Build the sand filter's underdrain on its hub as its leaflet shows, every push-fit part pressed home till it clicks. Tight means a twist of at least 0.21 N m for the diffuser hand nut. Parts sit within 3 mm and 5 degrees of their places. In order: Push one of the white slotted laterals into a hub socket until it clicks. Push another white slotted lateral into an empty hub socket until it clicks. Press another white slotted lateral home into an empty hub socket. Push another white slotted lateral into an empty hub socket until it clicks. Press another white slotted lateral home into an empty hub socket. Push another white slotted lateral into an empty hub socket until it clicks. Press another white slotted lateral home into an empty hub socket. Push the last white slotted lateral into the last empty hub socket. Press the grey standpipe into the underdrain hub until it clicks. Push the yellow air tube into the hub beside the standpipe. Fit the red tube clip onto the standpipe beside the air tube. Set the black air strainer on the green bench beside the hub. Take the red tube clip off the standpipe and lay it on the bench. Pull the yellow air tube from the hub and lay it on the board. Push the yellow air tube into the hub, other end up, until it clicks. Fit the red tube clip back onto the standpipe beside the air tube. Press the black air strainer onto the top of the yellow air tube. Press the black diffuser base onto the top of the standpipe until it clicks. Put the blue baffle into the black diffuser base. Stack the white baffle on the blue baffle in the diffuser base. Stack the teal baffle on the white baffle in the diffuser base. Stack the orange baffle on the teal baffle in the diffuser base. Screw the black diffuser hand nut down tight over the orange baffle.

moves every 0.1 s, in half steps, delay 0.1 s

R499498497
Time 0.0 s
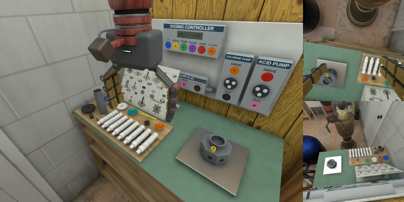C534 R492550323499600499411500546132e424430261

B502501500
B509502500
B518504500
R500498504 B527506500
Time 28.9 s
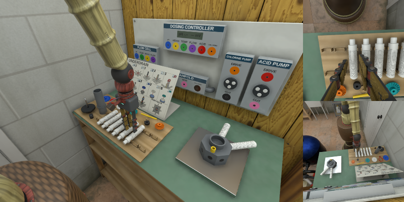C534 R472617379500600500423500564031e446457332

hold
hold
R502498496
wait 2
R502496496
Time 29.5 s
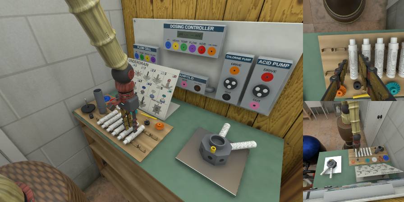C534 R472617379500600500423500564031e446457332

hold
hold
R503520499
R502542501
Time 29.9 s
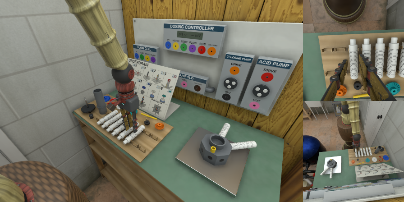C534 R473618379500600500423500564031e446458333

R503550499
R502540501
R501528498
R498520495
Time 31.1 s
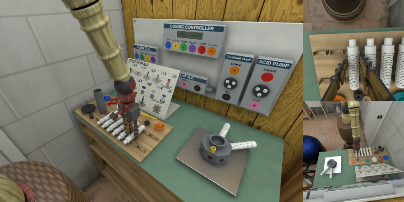C534 R473629379501600500423500564029e449465339

Re512502512
hold
hold
hold
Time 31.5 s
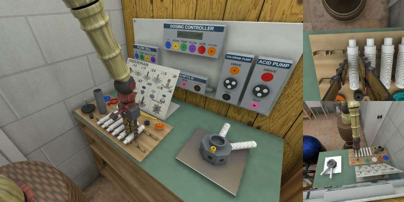C534 R473629379501600500423500564026e450465339

hold
R502486496
R502470496
R516446490500506500500
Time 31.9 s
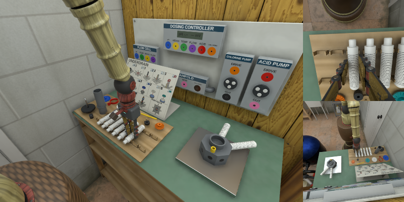C534 R473627379501600500423500564026e449463338

R537428480499514502500
R567422468499524502500
R592428458499530502500
R608436453500534500500
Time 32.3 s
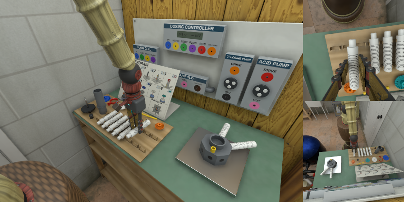C534 R484613374500600500433499574026e451455328

R614442449498534499500
R615444448498536499500
R615448448498536499500
R615448448499536497500
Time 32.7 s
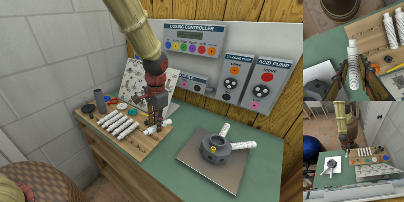C534 R507602364499600501453499588026e459452318

R615450448499534497500
R615450448499534497500
R615450448498536499500
R614450449498536499500
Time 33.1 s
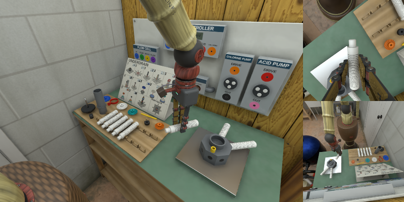C534 R531592354499600501476499597026e467451311

R616448450498536499500
R612450448499534497500
R612448448499534497500
R612452448499536497500
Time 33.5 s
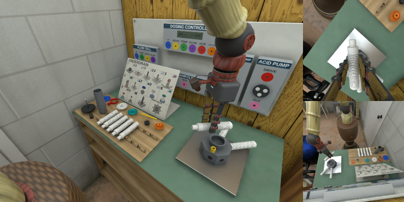C534 R554583344499600500500500600026e476454306

R614458449498536499500
R614482449500534500500
R613510451501534498500
R594552459499534497500
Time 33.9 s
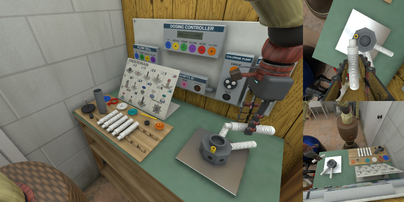C534 R578579334499600500525500597026e490463302

R568588471499534497500
R537616485499536497500
R513626495502536496500
R497624501502532496500
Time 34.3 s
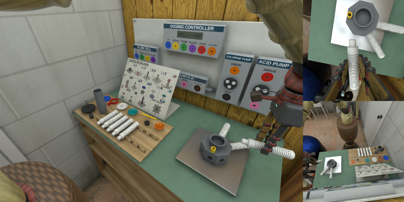C534 R589600330499600500548501588026e502478303

R492614503502530496500
R492592503501524498500
R494566504501518498500
R494536504501510498500
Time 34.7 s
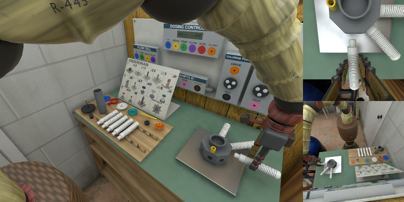C534 R588620331499600500563500578026e506489305

R493514501
hold
hold
hold
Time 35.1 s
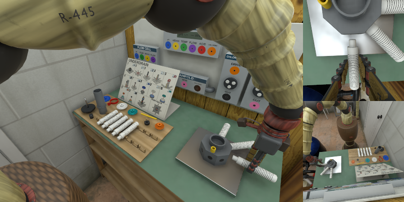C534 R588622331500600501564500577026e507490305

hold
hold
R496494500
R495494502
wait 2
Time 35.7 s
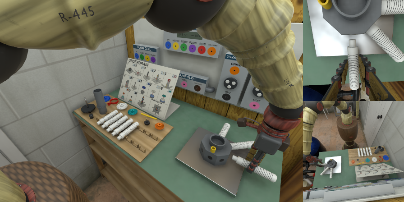C534 R588622331500600501564500577026e507489305

hold
R494498504498500499500
R488500510
R488498512498500499500
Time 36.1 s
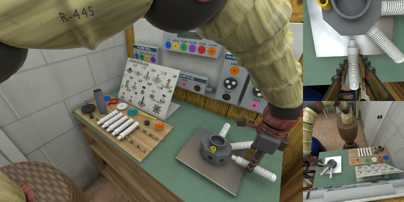C534 R587623332500600500564500577026e506489306

R487496509
R488496507
R486496506
R490494506
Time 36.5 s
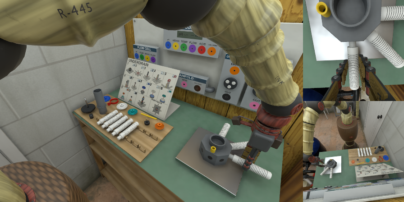C534 R585623334500600499564500577026e505489307

hold
hold
R488496507
R480496513503500504500
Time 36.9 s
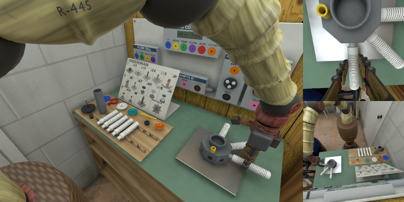C534 R585623334501600499564500577026e505488307

R474496516
R476496517504500504500
R473496518505500507500
R471496519
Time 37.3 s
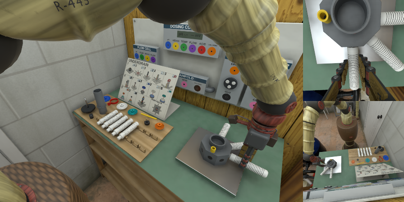C534 R583623335500600500564500577026e504487308

R471494519
R478494514
R486496506503500504500
R493496501499500502500
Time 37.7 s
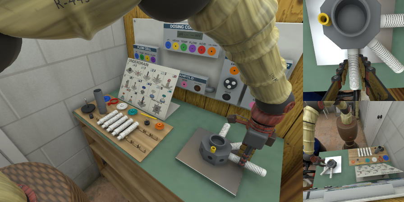C534 R582623336500600500564500577026e503486308

R496496498500500500500
R499496497498500499500
hold
R498496499
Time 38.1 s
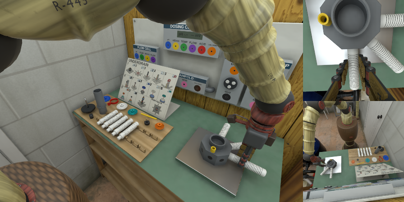C534 R582623336501600499564500577026e504487308

hold
hold
R498496499500500500510
R499496497500500500505
R499496497
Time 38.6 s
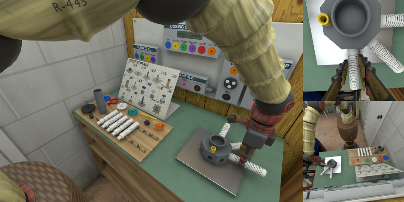C534 R582623336500600499564500577026e504488308

hold
hold
hold
hold
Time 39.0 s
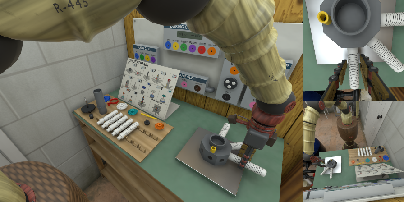C534 R583623336500600499564500577031e504488308

hold
R496488500
R496474498
R496448500500494500500
R490420502500486500500
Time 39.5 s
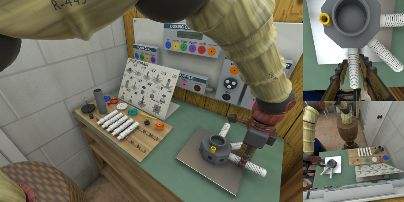C534 R583620336500600499564500577031e503485308

R472402511500476500500
R445398522500466500500
R416416534500460500500
R396444543500458500500
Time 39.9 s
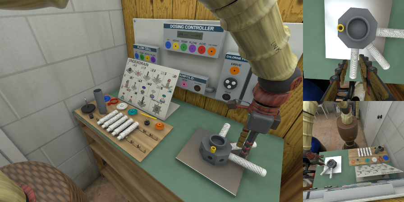C534 R576602339501600500548500588031e492469307

R382476549499458502500
R381498551499458502500
R380514550499458502500
R380522550499458502500
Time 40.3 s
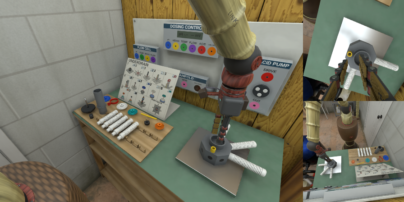C534 R553598348502600500521500598031e479460311

R380522550499458502500
R380522550501460503500
R380522550501460503500
R380522550501458503500
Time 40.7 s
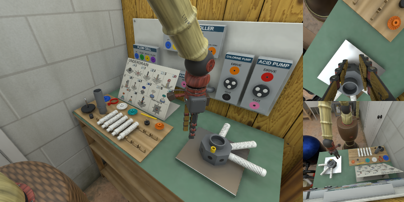C534 R529603358501600500492501600031e468457317

R379522552501458503500
R380522550502458501500
R380522550502458501500
R380522550500458500500
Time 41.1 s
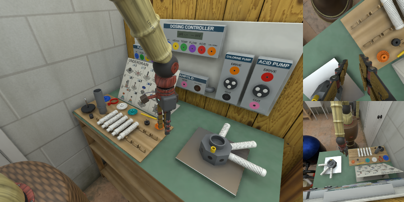C534 R505608368501600500463501593031e458455323

R380522550499460502500
R380524550501460503500
R387522549501460503500
R393520545501464503500
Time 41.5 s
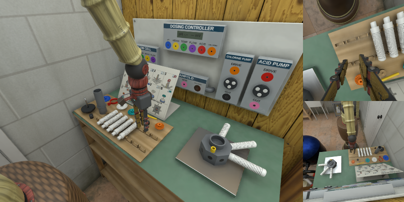C534 R481613379501600500438501578031e447456331

R413516537501470503500
R438510527503478504500
R463506515503486504500
hold
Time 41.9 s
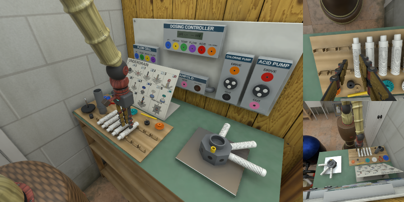C534 R465617386501600500424501565031e441458336

R498498499
hold
hold
hold
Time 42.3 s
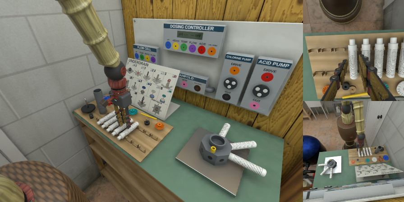C534 R464617386500600500423500564031e441458336

hold
R504498496
hold
hold
R501496498
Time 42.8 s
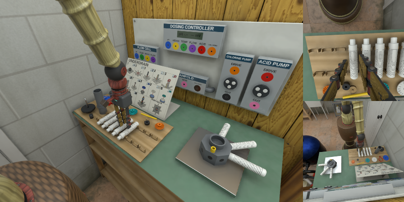C534 R464617386500600500423500564031e441458336

hold
hold
R501520498501500498500
R502542501
R501550498
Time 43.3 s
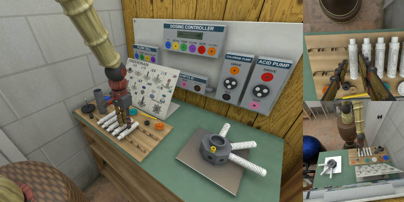C534 R464621386500600500423500564031e442461338

R503540499500500500500
R501530498
R500520496
R500510496
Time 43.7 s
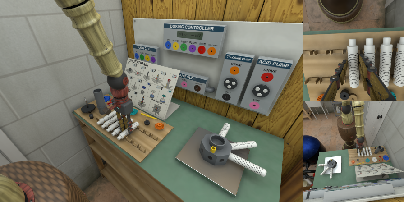C534 R464629386500600500423500564031e444466342

hold
R501498498
hold
hold
R501496498500500500487
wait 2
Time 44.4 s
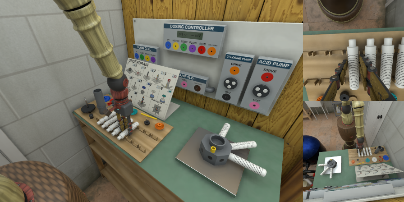C534 R464629386500600500423500564031e444466343

hold
hold
hold
hold
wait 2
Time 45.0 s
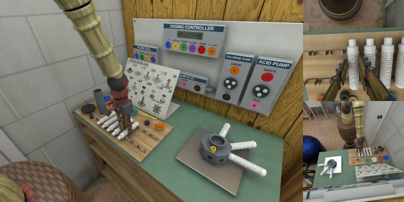C534 R464629386500600500423500564027e444466343

hold
hold
hold
R499488497
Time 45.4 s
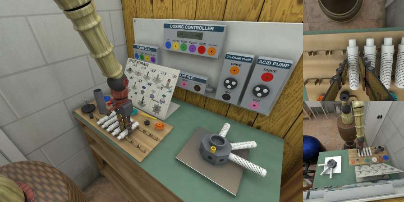C534 R464629386500600500423500564026e444466343

R499472497
R517454497500496500500
R544444497500490500500
R578450496500484500500
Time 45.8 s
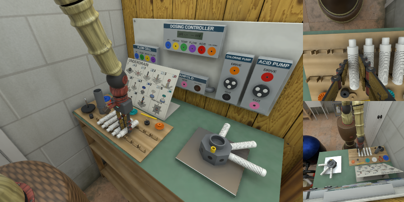C534 R466623386501600500422500562026e444461338

R606464499500478500500
R620480497498472499500
R625488499499470497500
R624494497499470497500
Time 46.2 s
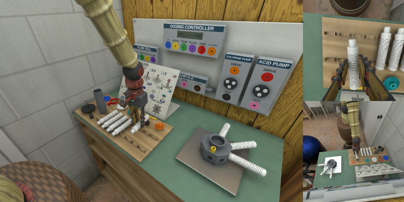C534 R487617386499600500413500549026e455462335

R624496497501472498500
R624498497501472498500
R625498499499470497500
R625500499499470497500
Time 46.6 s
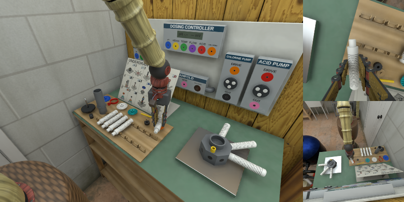C534 R512617386499600500405499530026e468469335

R623500498499470497500
R623500496501472498500
R623500496502472496500
R616504495502472496500
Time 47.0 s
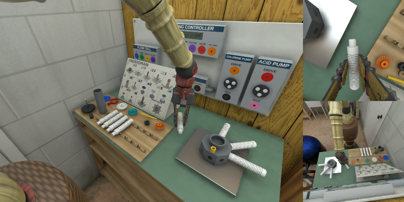C534 R538618386499600500400499510026e482478334

R604510493499474497500
R580514491499480497500
R553516488499486497500
R525510490502492496500
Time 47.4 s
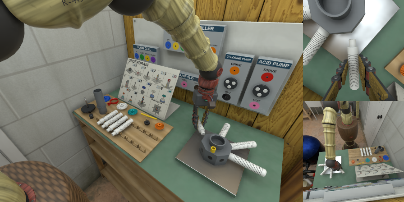C534 R558621385499600500400499493026e491488334

R507504495
hold
hold
hold
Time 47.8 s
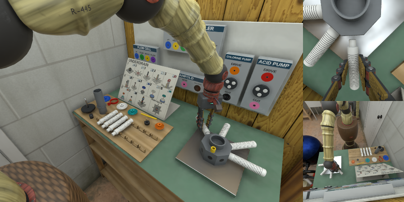C534 R560622384500600500400500491026e492489333

hold
R496496500
R494494499
hold
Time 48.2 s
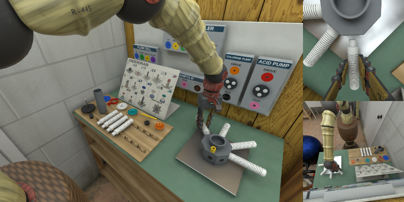C534 R560622384500600500400500491026e492489333

hold
hold
hold
R496500494500498500500
R497502487
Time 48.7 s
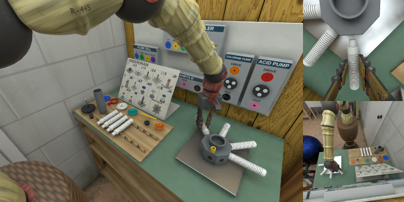C534 R560622384500600500400500491026e492489333

R498500486
R500496487500500500500
R500494487
R498496486
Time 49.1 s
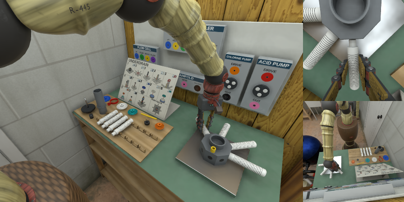C534 R560623381500600500400500490026e492489332

R498496490498500499500
R496496494
hold
hold
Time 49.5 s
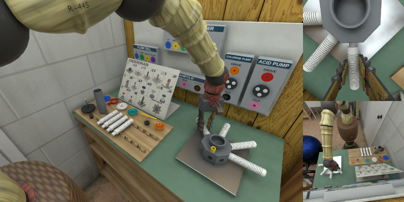C534 R560623380500600500401500490026e492488332

R498496486
R500496478497500501500
R500496473496500500500
R500496473494500499500
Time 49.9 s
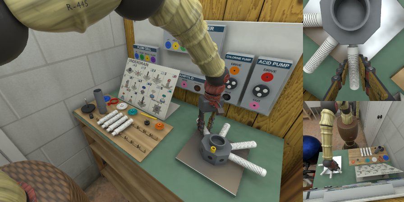C534 R560623379500600500401500490026e492487331

R499496470
R498496468491500500500
R498496472
hold
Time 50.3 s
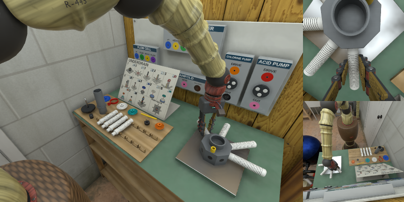C534 R560623377501600499401501490026e492486330

R496496485497500501500
R496496496499500502500
R496496500499500502500
R496498503499500502500
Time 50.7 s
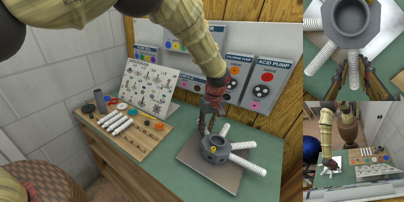C534 R560623377500600500400500490026e492487330

hold
hold
R497498501500500500510
R497498501500500500505
